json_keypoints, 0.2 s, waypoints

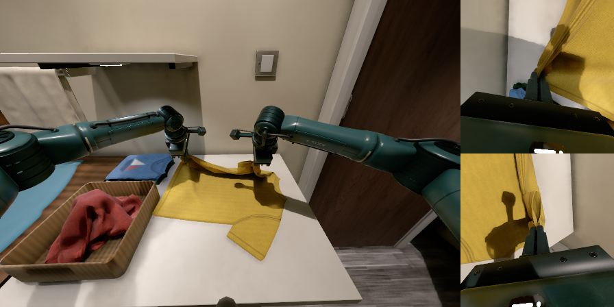R 577 -108 115, 49 -1 -87, 87 -3 49, 3. L 655 169 87, 42 0 -91, -91 1 -42, 3. Base. Head -1 31. Camera 119 -2 426, 85 -2 -52, -2 -100 0
{"right": {"points": [518.2, -106.0, 219.1, 567.0, -107.4, 109.0, 586.8, -108.1, 120.1]}, "left": {"points": [605.0, 168.8, 195.8, 644.9, 168.7, 82.1, 665.9, 168.5, 91.8]}, "base": [0.0, 0.0, 0.000], "head": [-0.020, 0.548]}

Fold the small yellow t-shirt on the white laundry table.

{"right": {"points": [499.3, -104.0, 202.8, 552.6, -105.9, 94.8, 570.6, -106.8, 105.8]}, "left": {"points": [611.0, 167.6, 187.3, 650.2, 167.6, 73.3, 670.7, 167.4, 82.6]}, "base": [-0.1, 0.0, 0.000]}
